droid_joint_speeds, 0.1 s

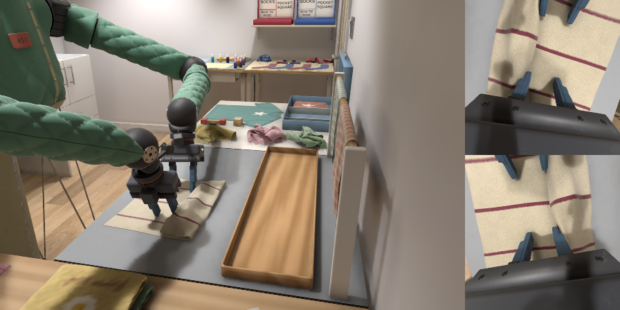R joints 88 66 -118 121 -102 44 -29, 613 -284 18, 12 35 -93, 99 -10 9, 39. L joints 64 23 -89 108 -116 66 -11, 626 -159 18, 4 -37 -93, -99 10 -8, 44. Torso joints 716. Base. Camera 875 -1063 494, -11 92 -38, 99 12 -1

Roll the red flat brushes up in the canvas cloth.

[0.00, 0.00, 0.00, 0.00, 0.00, 0.00, 0.00, 0.61, 0.00, 0.02, 0.00, 0.03, -0.01, 0.01, 0.01, 0.56, -0.001, 0.000, 0.000, 0.00]
